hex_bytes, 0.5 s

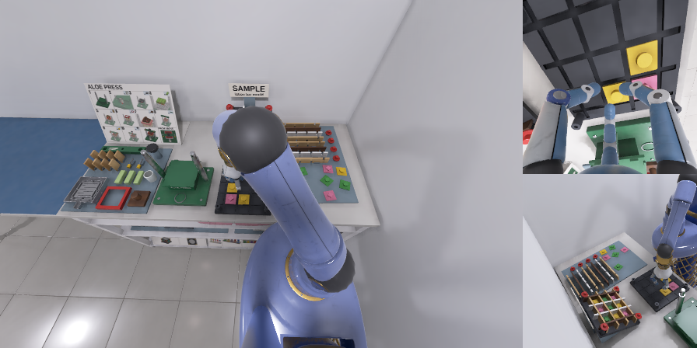R -106 665 393, 0 100 1, -72 1 -69, 33, tips 0 -25 147, 21 12 146, -21 12 147. Base. Head 1 57. Camera 734, 0 84 54, 100 0 0

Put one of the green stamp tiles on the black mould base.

ABA2BC7C77FF80E84CC43800800800800800800800800800800800800800800
